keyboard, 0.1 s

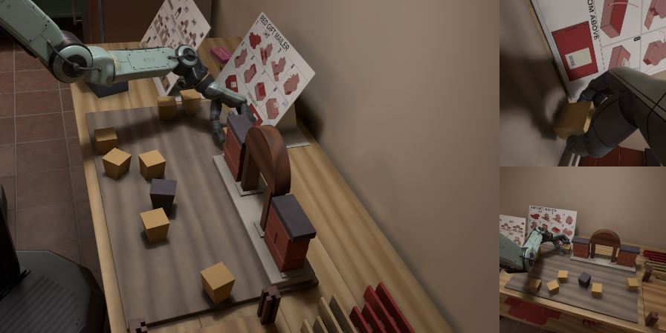R 55 866 1171, 24 77 -59, 92 0 38, 52, tips 19 19 149, 31 90 150, 8 90 150, -13 49 80. Base. Camera 926, 8 64 76, 99 -12 0

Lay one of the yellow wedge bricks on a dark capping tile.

> x15 thumb 0 4 -1 middle 0 -1 -1
